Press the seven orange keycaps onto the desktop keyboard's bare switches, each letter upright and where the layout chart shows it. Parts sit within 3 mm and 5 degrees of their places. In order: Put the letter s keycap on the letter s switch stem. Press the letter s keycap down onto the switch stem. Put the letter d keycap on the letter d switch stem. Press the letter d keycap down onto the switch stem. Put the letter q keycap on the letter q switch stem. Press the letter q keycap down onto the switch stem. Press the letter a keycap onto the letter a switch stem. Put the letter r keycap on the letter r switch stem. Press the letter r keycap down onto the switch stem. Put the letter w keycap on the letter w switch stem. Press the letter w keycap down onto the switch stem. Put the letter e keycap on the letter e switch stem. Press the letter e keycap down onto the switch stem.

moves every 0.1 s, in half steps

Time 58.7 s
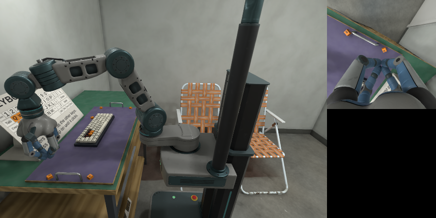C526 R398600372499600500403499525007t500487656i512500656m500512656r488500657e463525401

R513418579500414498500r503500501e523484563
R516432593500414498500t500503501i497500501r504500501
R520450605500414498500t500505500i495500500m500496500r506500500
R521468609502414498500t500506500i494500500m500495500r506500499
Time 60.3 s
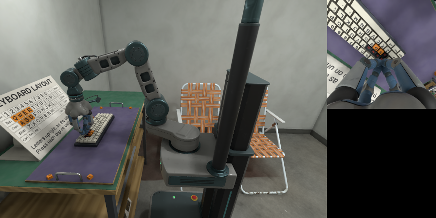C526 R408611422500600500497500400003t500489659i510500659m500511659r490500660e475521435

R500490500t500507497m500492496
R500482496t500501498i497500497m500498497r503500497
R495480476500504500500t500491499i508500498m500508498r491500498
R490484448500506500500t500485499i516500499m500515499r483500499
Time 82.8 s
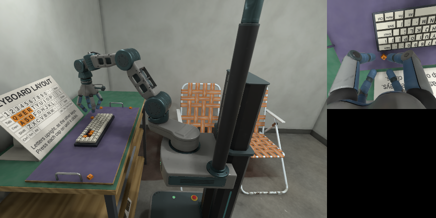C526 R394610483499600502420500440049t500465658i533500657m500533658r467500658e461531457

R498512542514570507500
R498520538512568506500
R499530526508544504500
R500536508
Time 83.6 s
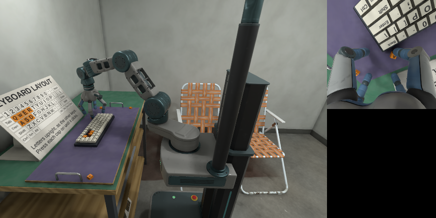C526 R394620492498599510402500481090t500445658i554500657m500554658r446500658e458534457

R487500515
R483500519
R481500521
R481500517500496500500t500506500i494500500m500494500r506500500
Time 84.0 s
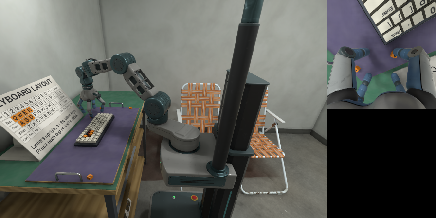C526 R390620496498599510402500481090t500445658i554500657m500554658r446500658e455537459

R490498494496472498500t500512500i488500500m500488500r512500500
R499496466490444494500t500512500i488500500m500488500r512500500
R504492452486432493500t500513500i488500500m500488500r513500500
R504494454486434495500t500513500i488500500m500487500r513500500
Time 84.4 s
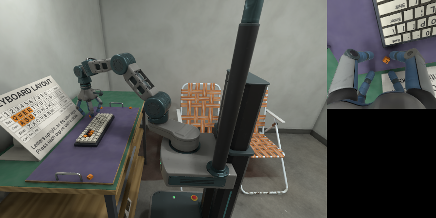C526 R390619490499600504413501450064t500459658i542500657m500542658r458500658e454537460

R505498472492458498500t500513500i488500500m500487500r513500500
Rt500506500i489500500m500489500r506500500
Rt500505500i495500500m500494500r506500500
Rt500502499i499500499m500499499r502500499
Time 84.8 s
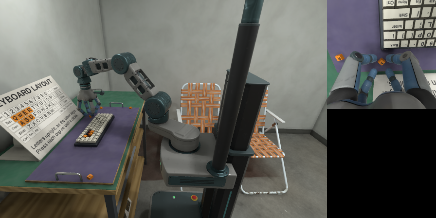C526 R390619486500600500424500435040t500470658i530500657m500529658r469500658e455537460

R500500500500500500500t500504499i498500499m500497499r505500499
R498508498500494500500t500505500i496500500m500495500r506500500
R496516498500488500500m500496500r505500500
R498518500m500496500
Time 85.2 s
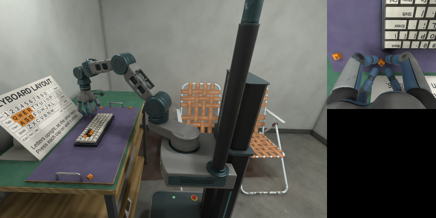C526 R390621486500600500428500431030t500476658i526500657m500525657r476500657e455537460

R500512500t500505500i496500500m500495500r505500500
R500506500t500506500i496500500r505500500
R500504500t500506500i496500500m500496500r505500500
Rt500506500i496500500m500495500r505500500
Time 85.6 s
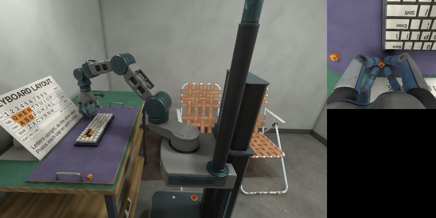C526 R390623486500600500428500431019t500483658i522500657m500520657r481500657e454538460

Rt500506500i496500500m500495500r505500500
Rt500506500i496500500m500495500r505500500
Ri496500500m500495500r505500500
Rt500500499i496500500m500500499r505500500
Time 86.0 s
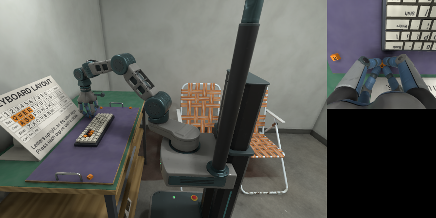C526 R390623486500600500428500431011t500487659i518500657m500517658r485500658e454538460

Ri496500500m500500499r500500499
Ri496500500
Rt500504499i498500499m500496499r505500498
Rt500504499m500495499r507500498
hold
Rm500496498r505500498
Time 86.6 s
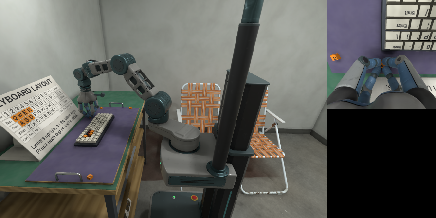C526 R390623486500600500428500431011t500487658i516500657m500517658r486500658e454538460

R500498500i497500499
R500492500
R500484500
R500480500
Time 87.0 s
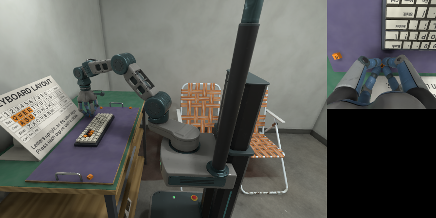C526 R390620486500600500428500431011t500487658i516500657m500517658r486500658e455537460

R500486500
hold
hold
R504486488500492500500
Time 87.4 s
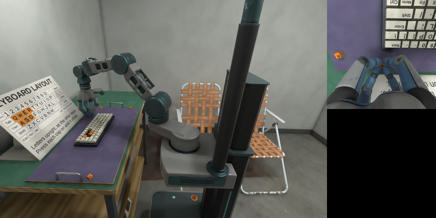C526 R390619486500600500428500430011t500487658i516500657m500517658r486500658e455537460

R509470472500484500500
R520464445500478500500
R529468421500472500500
R536472401500466498500e548462462
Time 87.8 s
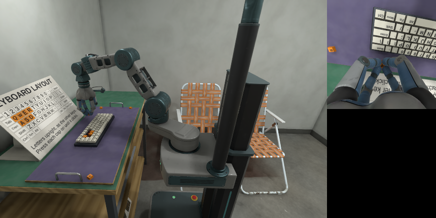C526 R394612473499600501442500419011t500487658i516500657m500517658r486500658e461531454

R539478392498462498500e548466462
R541484390498462498500
R541490386498462498500
R543494386500462500500
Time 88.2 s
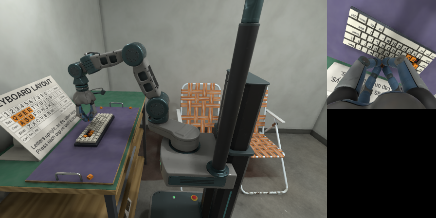C526 R403609449500600500467500406011t500487658i516500657m500517658r486500658e471524445

R543496390500462500500
R538498396498464498500
R532504407498468498500
R525508429498476498500
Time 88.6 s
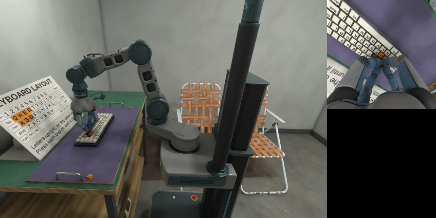C526 R411609428499600500491500400011t500487658i516500657m500517658r486500658e478521438

R518510451500484498500
R509508476500492498500
R502504492498496500500
hold
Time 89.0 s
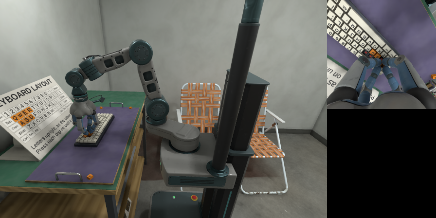C526 R412611423500600500497500400011t500487658i516500657m500517658r486500658e479520436

hold
R500510502
R500518504
R498518504
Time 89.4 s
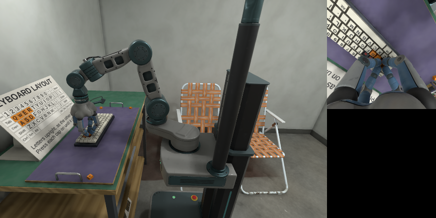C526 R412613424500600500497500400011t500487658i516500657m500517658r486500658e478520436

R498512502
hold
R500502500t500502499i498500499m500497499r503500499
R500502500t500501500i499500500m500499500r501500500
